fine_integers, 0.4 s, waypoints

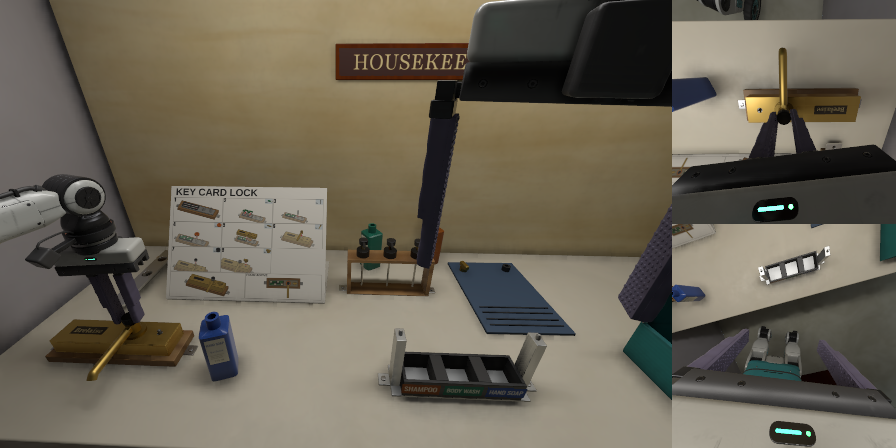R 374 -12 392, 0 0 -100, 0 -100 0, 128. L 360 601 98, 0 0 -100, -51 86 0, 25. Base. Camera 153 39 522, 80 38 -45, 43 -90 0
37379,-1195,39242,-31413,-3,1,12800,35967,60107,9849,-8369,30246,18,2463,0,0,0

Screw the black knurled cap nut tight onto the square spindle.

37393,-1179,39236,-31414,-3,3,12800,35946,60103,9706,-5540,30893,14,3463,10,-9,-1
